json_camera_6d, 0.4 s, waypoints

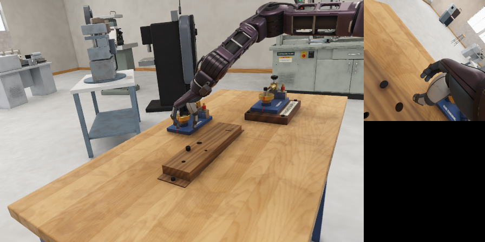R 13 12 799, 9 93 35, -92 -5 38, 38, tips 13 14 105, 20 64 105, 5 65 105, -8 34 56, -18 32 50. Camera 379, -10 -93 -35
{"arm": {"position": [0.013, 0.012, 0.799], "rotation": [-0.369, 0.361, -0.856, -0.925, -0.052, 0.377], "gripper": 0.038, "thumb": [0.013, 0.014, 0.105], "index": [0.020, 0.064, 0.105], "middle": [0.005, 0.065, 0.105], "ring": [-0.008, 0.034, 0.056], "little": [-0.018, 0.032, 0.050]}}

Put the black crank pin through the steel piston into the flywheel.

{"arm": {"position": [0.015, 0.050, 0.742], "rotation": [-0.278, 0.365, -0.889, -0.956, -0.016, 0.292], "gripper": 0.038, "thumb": [0.013, 0.014, 0.105], "index": [0.020, 0.064, 0.106], "middle": [0.005, 0.065, 0.105], "ring": [-0.008, 0.034, 0.055], "little": [-0.018, 0.032, 0.049]}}
